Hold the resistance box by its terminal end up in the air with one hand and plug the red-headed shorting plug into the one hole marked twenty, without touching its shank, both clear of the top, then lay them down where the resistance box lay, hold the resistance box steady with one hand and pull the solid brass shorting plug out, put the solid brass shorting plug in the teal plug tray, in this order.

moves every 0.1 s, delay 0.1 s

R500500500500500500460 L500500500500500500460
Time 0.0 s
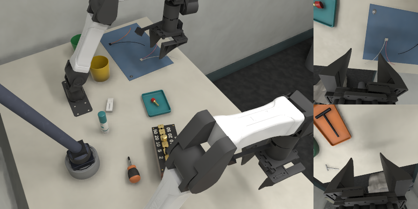C550 R560686340496600499457499590075 L497690473499600499456501590075

R498500501500500500460 L500499499500502499460
R495500502500500500460 L499497496500504499474
R492500503500500499477 L499495494500507498500
R488500505 L499492490500511496500
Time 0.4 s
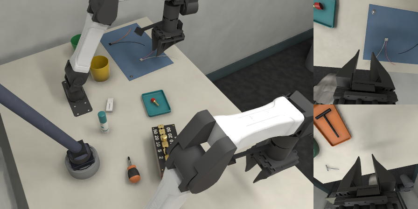C550 R559686340496600499457499590028 L496690472499600498459501591034

R485497506501500498500 L500490487499514494500
R483496506 L500490484499515493500
R480496507501501498500 L500491483499517493500
R478497509501501498500 L501493482499518493500
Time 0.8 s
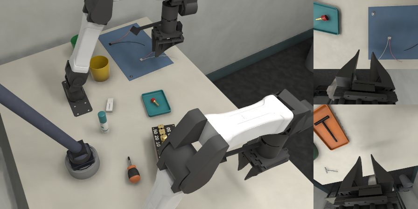C550 R553686342497600500457499590028 L496687467505600497477504597034

R476498510501501497500 L501495480499519493500
R476499510 L500496479499520493500
R475499509 L498497478499521493500
R474499509501501498500 L497498477499521492500
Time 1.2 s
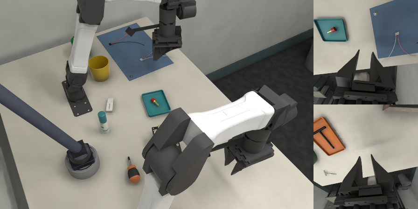C550 R545686345499600500457499590028 L496686460510599494499506600034

R474498508501501497500 L497499475498521492500
R474498508 L498501474498521492500
R474499509501500497500 L499504474498521493500
R473500509 L498507474499521493500
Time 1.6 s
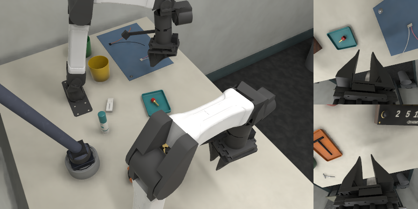C550 R536686349501600501457499590028 L495686451516598488525507596034

R472500509500501497500 L498509475498521493500
R474500509 L498510477498521492500
R475500508501501497500 L499511479498520492500
R476500507 L498513479498520492500
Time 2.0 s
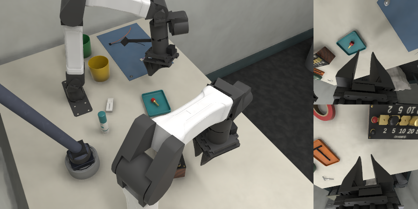C550 R526686352503600501458500591028 L495690443520596482550506587034

R477500506 L499514479498519493500
R480500506500500498500 L499514480498518494500
R482501506 L499513482498517494500
R484501506501501498500 L498512485498515494500
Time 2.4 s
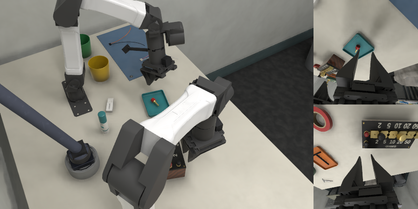C550 R517686355504600502458500591028 L494697435522594474570503571034

R486501505501501498500 L498510487498513494500
R489501504 L499507489499511495500
R493500503 L499504492499508497500
hold
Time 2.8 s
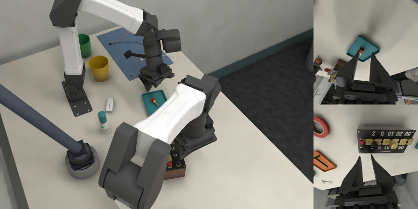C550 R513687357505600503458500591028 L494700432522593471578501562034

R499500500 L500500497
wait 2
R501504496500499499500 L500498496500501498500
R503510491499498499500 L501495494500500496500
R503516488497497499500 L504498489500501493500
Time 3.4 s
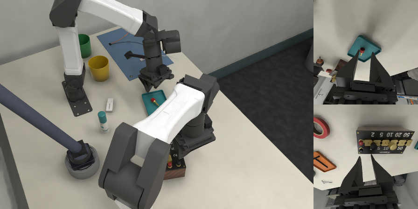C550 R513687357505600503458500591028 L494700431522593470580500561034

R503521490497498500500 L507505483500501489500
R503521494 L507514482500502490500
R502520496 L504519488
R501515497498500500500 L502519494
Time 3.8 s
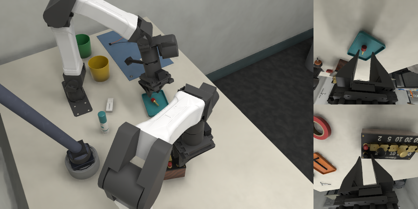C550 R513693354505600501456502590028 L496702426531590470580492559034

R501510496 L501516497
L499513499
hold
L497507500
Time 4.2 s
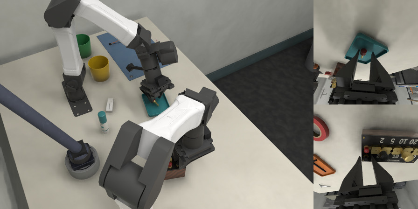C550 R514696354505600500456502590028 L497706424534589469580490559034

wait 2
R499505499 L497503499500500501500
R497506500499500500472 L495501499500500500466
R497506500 L495500498
L496500499500500499500
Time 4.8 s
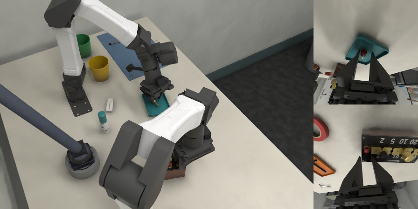C550 R513696354505600501456501590017 L496707424534589469580490559015

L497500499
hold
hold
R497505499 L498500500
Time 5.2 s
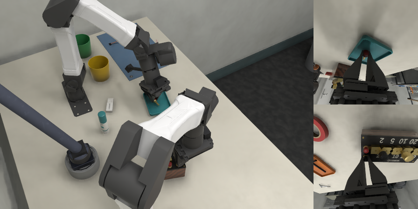C550 R513696354505600501456502590011 L496706424535589469580489559014

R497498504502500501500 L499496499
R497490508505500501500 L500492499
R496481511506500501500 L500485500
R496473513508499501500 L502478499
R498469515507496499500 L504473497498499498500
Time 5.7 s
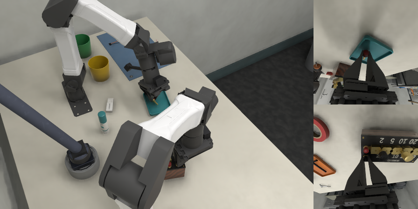C550 R512695354504600500456502590011 L495705424533589469580491559014

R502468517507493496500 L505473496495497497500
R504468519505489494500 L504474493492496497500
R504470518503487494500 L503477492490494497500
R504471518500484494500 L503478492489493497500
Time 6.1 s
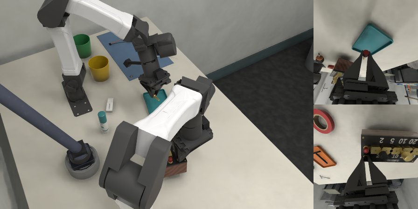C550 R514688355510599497447508585011 L496697422536586465578493562015

R505472517498483494500 L502478491488492497500
R506472518498482494500 L502476488486492497500
R507472518498482493500 L503475487484491496500
R508471517498482492500 L503476487484491496500
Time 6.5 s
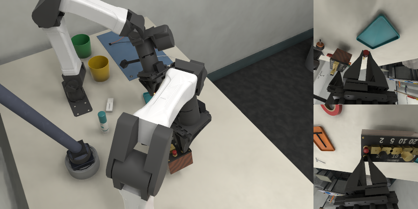C550 R517681358520598490432521570011 L496690419541580456572502570014

R509471517497482491500 L502478486483491496500
R509471516497482490500 L500480486482491497500
R509472515497482489500 L499482486482491498500
R510471515498482488500 L500481486482491498500
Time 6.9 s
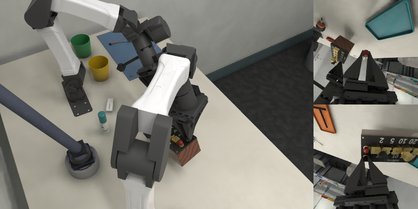C550 R521674363536593489421537549011 L497682413551566445562516577014

R511469514498483487500 L501481486482491498500
R511466514498483485500 L501481487481491497500
R512465514498484484500 L501482487481491497500
R512463515498484482500 L500482487480492498500
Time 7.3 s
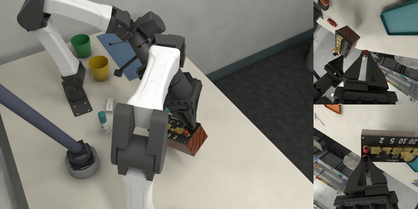C550 R524667368549587492419549532011 L497676409559553439554530578014

R511462515498485481500 L500481488480492498500
R511460514498485479500 L500481489480492498500
R511458514500486478500 L500481489481493499500
R511455515501486477500 L500481490481493499500
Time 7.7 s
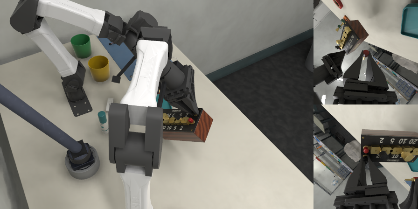C550 R526659375566575501426566513011 L498669404567535435545550574014

R509450516503487476500 L500481491480493499500
R508445517505488475500 L499481491480494499500
R507442516507489475500 L499482492480494499500
R507438514509490474500 L499481493480495499500
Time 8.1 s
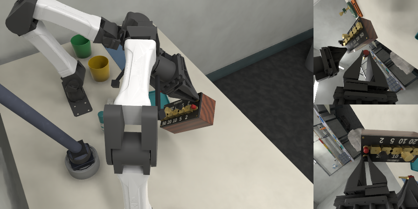C550 R526652382577563511436577501011 L498663402573521435539565565014

R507435511511491474500 L499482493481495499500
R505433507512492474500 L499481493481495499500
R503434503512494475500 L499482494481495499500
R500435501513495476500 L499482496481496500500
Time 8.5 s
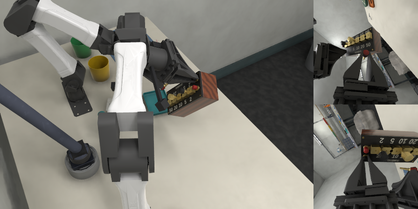C550 R526641390584546529452588497011 L498657400578505437535579550014

R499435501515495477500 L498482497481496500500
R498435500517495479500 L499483497481496500500
R498434498520495480500 L499485498481496500500
R496431498524495481500 L499486497481497501500
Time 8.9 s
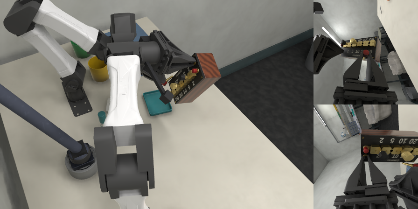C550 R524632397584529546470595494011 L499651399582491443533589532014

R494429498526494483500 L500488497482498502500
R493429496526493484500 L501489498483498502500
R493430495526492486500 L502489499484498502500
R492431493526491487500 L502490500485498501500
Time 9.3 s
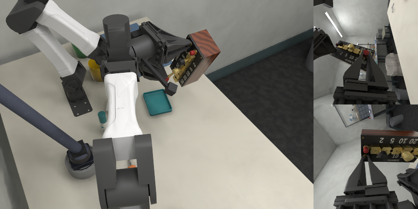C550 R520620403578505562490599505011 L499645398584479450530595511014

R491431491527490488500 L502491501485498502500
R489430489528490489500 L502496501487499503500
R487430486528490491500 L502496501488499502500
R488434485528491494500 L503496501490499501500
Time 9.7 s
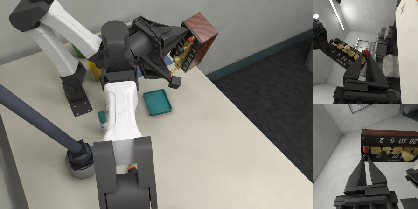C550 R517614406571491570500599513011 L500642399585473455529596497014

R490438483528492496500 L502496501492499501500
R494443482 L501498501
R496446481523495498500
hold
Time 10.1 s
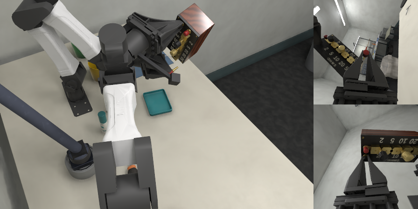C550 R515610406567483572502598521011 L501640399586470459528595490014

hold
L493495498501501496500
L486488497502501492500
L483481497502501490500
L483477499501500491500
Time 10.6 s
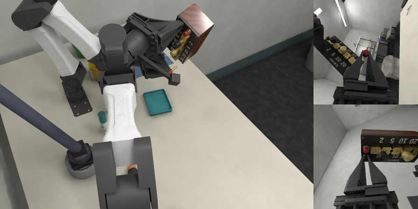C550 R515610406567483572502598521011 L499639399585468458532594491014

L485477499499501494500
L488481499
L493487499
hold
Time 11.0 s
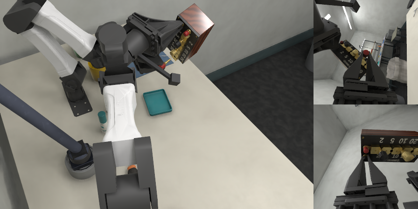C550 R515610406567483572502598521011 L494632398582462457538592492014

hold
hold
L503492499499501499500
L508491500500502500500
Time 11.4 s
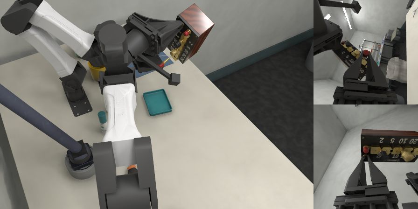C550 R515610406567483572502598521011 L494631399582462457538592492014

L511489502
L510489505500501499500
L508493505
hold
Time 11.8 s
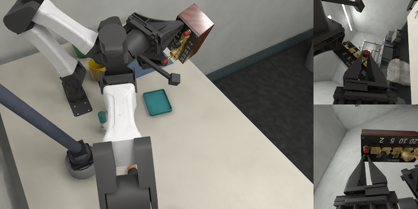C550 R515610406567484572502598520011 L497629399581462455538592492014

L502496501499500499500
hold
hold
L502495503
L503495506500500498500
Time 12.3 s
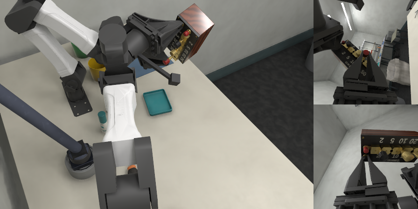C550 R515610406567484572502598520011 L498629400581463456538592492014

L503494506
L502493504
hold
hold
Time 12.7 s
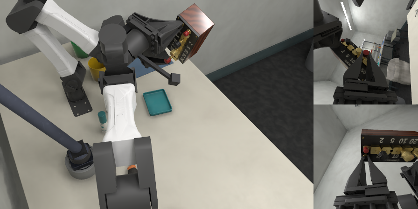C550 R515610406567484572502598520011 L499630401581463455538592492014

L501493502
hold
L502492503
L503492504
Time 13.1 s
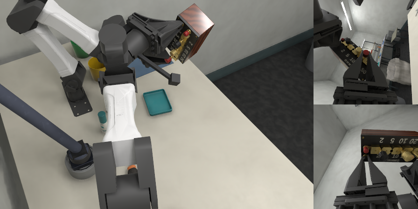C550 R515610406567484572502598520011 L499630402581463455538592492014

hold
hold
hold
R497448481520496499500 L507492506503497502500
R497450482519496499500 L513490512507494506500
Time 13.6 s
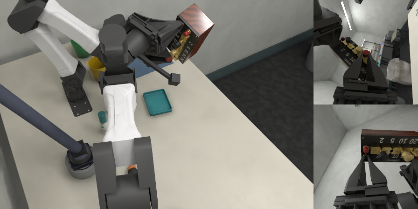C550 R515610406567483573502598521011 L500629402582463455538592493014

R495452482517496500500 L516488518508488508500
R493454482516495501500 L518485526506480506500
R491458483513495502500 L521480536504474503500
R489459484512496502500 L525475545502469501500
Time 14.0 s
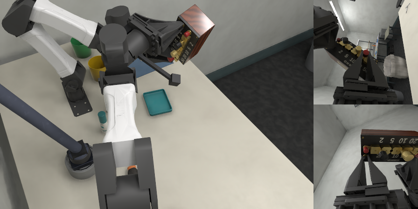C550 R515611406567485573501598519011 L502630403586477454527596503014

R489459484512496502500 L526471546503468500500
L525471545505469501500
L525470545507469501500
L525470545508469501500
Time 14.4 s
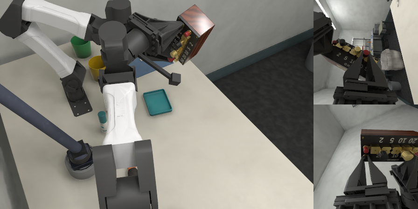C550 R515611406567487573499598518012 L504629403591493459515597516014

L524469545509470499500
L524468545509470498500
L525467544508471496500
L525466543506472494500
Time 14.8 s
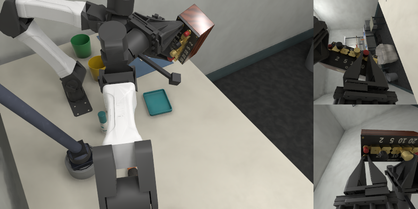C550 R515611406566487574499598518012 L505630404593508463503596528014

L523467542500475487500
L520468542494477481500
L519470542489479477500
L518472543486480476500
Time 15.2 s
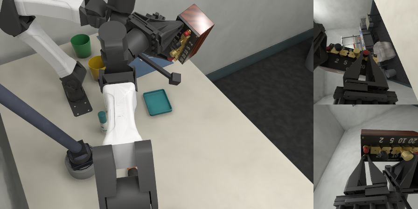C550 R515611406566487574499598518012 L505630404593511465500595531014

L519474543483481476500
L519475544483480478500
L521475544491477486500
L523473544500474494500
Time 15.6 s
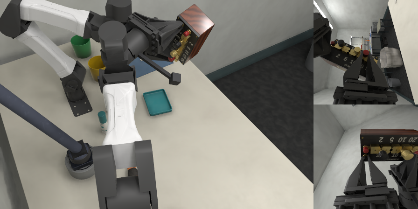C550 R515611406566487574499598518012 L504630404591490460517597515014

L524472544505472499500
L523471544508471501500
L523469544508470500500
L522468544508471499500
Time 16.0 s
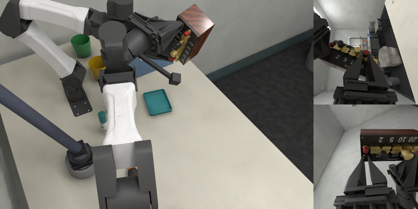C550 R515611406566487574499598518012 L505629404592501461508597524014

L522466543508471497500
L522466541506473494500
L521467540500476487500
L519468540494479481500
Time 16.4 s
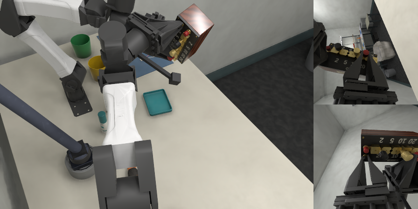C550 R514611406566487574499598518012 L505630404593514467498594533014

L518470540489480477500
L517472541486481476500
L516474541484481476500
L517474542484481479500
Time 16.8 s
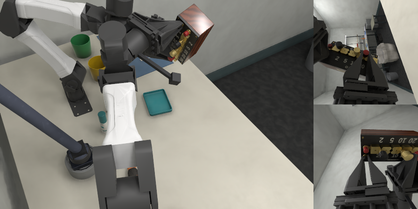C550 R514611406566487574499598517012 L504630404593499463510597522014

L519474543491478486500
L521472543499475494500
L523471542505473498500
L523470542507472500500
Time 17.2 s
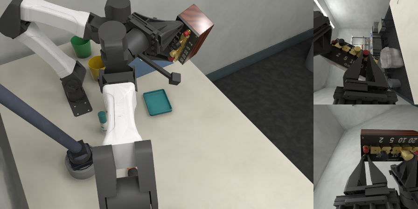C550 R514611406566487574499598517012 L504629404592492461516597516014

L523468542508472499500
L523468542508472498500
L523466541508473496500
L523466540506474494500
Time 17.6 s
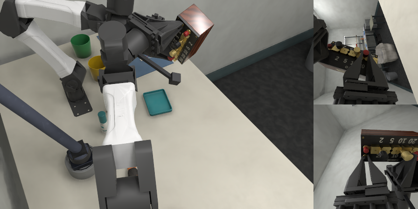C550 R514611406566487574499598517012 L505630404593508464503596528014

L521466540501476488500
L519467541495478482500
L518469541491480478500
L517471541488480477500
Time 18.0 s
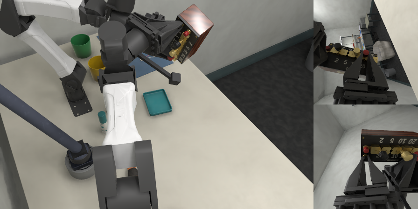C550 R514611406566487574499598517012 L505630405593512466499595532014

L517472541487480478500
L517474541486481480500
R493458482515498500500 L515477536490484484500
R494455482517498499500 L513479528494486489500
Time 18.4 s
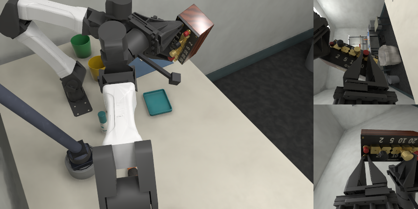C550 R514611406566488574499599517012 L504630404592495461513597519014

R496453482518498499500 L511482521497489493500
R497452481519498499500 L509487514498492495500
R498451481520498498500 L504491508499497497500
R499448480522498497500 L500494501499501498500
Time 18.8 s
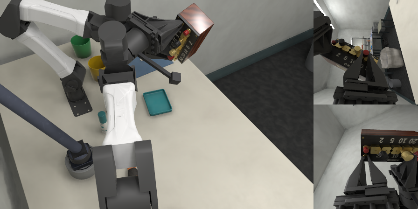C550 R514610406566486574500598518011 L503629404591491459517597516014

R500445480523498496500 L496497495500505499500
R501444480524498496500 L494499491500508500500
R499445481523498497500 L497497495500505499500
R498447482521497498500 L500496499500501499500
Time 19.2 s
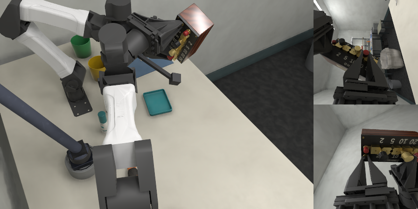C550 R515610406566484574501598520011 L503629403589491456517597515014

L501496501500500499500
R499448482
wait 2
L501497500500500499510
L501497500500500499507
L501498500
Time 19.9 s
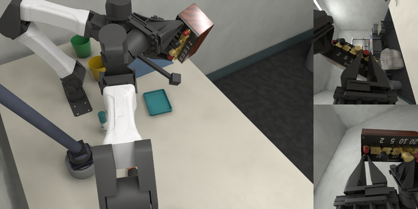C550 R515610406566484574502598520011 L503629403589491456517597516024

L499498500
L496498501
L491500503
L483502504
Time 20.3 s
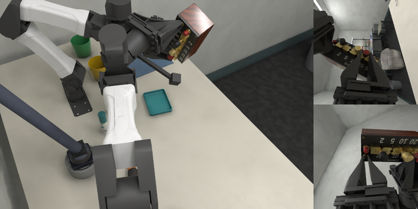C550 R515610406566484574502598520011 L502628403589491456518597516021

R499449482521498499500 L478504506
R500452480518500500500 L477506505503501501500
R503457477515503502500 L480509504505502501500
R506465475511507506500 L484512501508503501500
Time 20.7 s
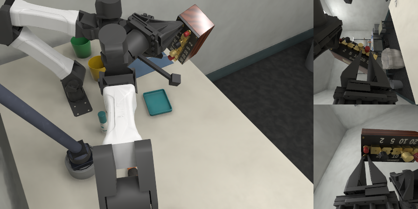C550 R515612405568487572501599517011 L494628405589490455520596518021

R508468474510509509500 L487513500509503501500
R509469473511511511500 L489513499511504500500
R510472473512511512500 L491511499511505499509
R511476473511513513500 L493510497511505499500
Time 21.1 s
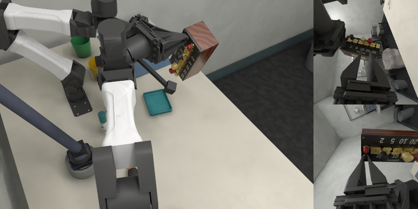C550 R518617400578501562494600506011 L490632405587495451521594528021

R511482473510513513500 L495507496512506498500
R512486473508515512500 L496504496513507497500
R514491471507517511500 L498504495513508496500
R515494470506518511500 L500506495514508496500
